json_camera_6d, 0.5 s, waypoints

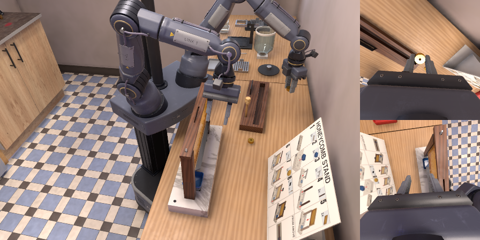R 122 -4 943, -10 90 43, -96 -20 20, 48. L 486 -142 1259, 7 75 66, 27 63 -73, 27. Base. Camera 981, -6 -75 -66
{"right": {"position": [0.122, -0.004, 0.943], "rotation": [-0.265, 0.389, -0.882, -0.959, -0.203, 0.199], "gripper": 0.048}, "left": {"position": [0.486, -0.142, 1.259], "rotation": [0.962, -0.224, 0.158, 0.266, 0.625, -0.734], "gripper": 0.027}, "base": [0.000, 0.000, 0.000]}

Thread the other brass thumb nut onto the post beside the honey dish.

{"right": {"position": [0.156, 0.068, 1.032], "rotation": [-0.239, 0.454, -0.858, -0.969, -0.167, 0.181], "gripper": 0.048}, "left": {"position": [0.453, -0.267, 1.272], "rotation": [0.787, -0.447, 0.425, 0.614, 0.497, -0.613], "gripper": 0.018}, "base": [0.000, 0.000, 0.000]}
